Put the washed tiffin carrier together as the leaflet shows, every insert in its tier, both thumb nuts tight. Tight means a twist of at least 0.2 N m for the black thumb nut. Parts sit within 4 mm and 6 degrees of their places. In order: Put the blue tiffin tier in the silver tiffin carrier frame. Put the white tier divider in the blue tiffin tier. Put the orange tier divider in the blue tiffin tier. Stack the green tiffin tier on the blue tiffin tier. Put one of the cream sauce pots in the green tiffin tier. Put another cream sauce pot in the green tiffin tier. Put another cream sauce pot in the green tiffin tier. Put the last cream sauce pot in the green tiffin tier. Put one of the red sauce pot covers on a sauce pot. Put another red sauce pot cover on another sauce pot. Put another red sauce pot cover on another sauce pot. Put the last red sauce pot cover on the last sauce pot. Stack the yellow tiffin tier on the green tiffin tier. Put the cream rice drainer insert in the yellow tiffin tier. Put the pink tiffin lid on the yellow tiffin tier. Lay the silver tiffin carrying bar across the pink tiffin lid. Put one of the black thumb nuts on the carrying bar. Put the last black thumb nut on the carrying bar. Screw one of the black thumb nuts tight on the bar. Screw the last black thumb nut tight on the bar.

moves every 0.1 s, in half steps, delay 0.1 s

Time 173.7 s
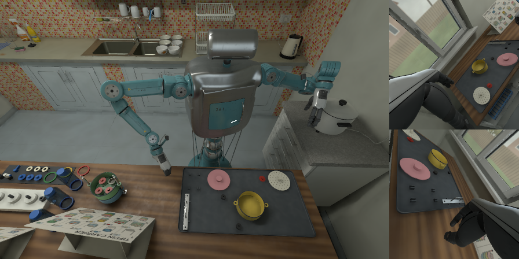C548 R463719370492600498557503418007t515531624i516563625m506543574e409616414 L639646405500600500525500597096t515512623i521394624m504394625e669649472

R609510500501484498500
R611510501501484498500
R612510499499484497500
R610510498499484497500
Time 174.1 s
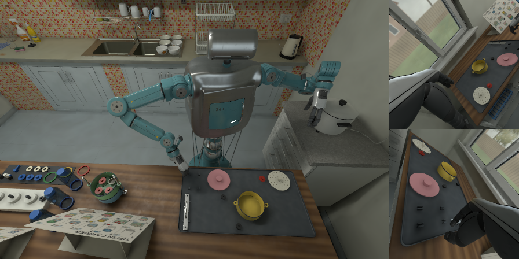C548 R486721370494600498565503424007t515531624i516563625m506543574e411640412 L639646405500600500525500597096t515512623i521394624m504394625e669649472

R609512500501484498500e560608472
R611512501502486496500e572598466
R611510501502486496500
R611510501501484498500
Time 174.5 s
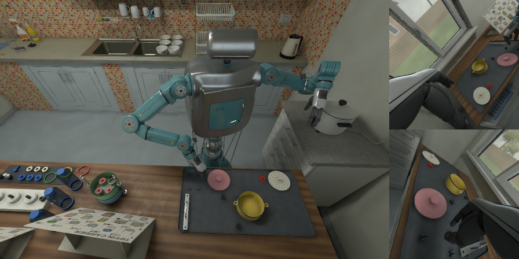C548 R509723370496600498573502432007t515531624i516563625m506543574e423663406 L639646405500600500525500597096t515512623i521394624m504394625e669649472

R612510499499484497500
R611510501500486496500
R609510500500486496500
R609510500499486497500
